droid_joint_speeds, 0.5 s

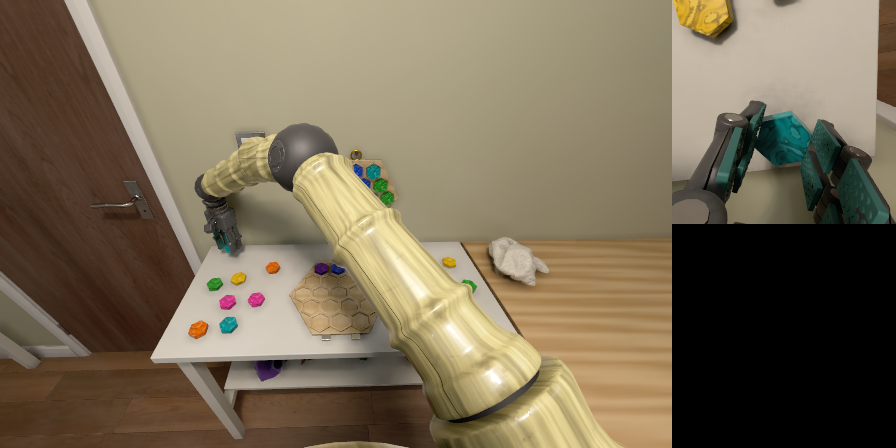R joints 111 -16 29 53 -25 -60 74, 900 196 61, 1 0 -100, 59 81 1, 43. Torso joints 598. Base. Head -13 36. Camera 136 -19 661, 78 -18 -59, -22 -97 0

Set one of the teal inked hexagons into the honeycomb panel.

[0.30, 0.31, 0.00, 0.68, -0.11, 0.29, -0.19, 0.68, 0.000, 0.000, 0.000, 0.000, 0.00, 0.00]
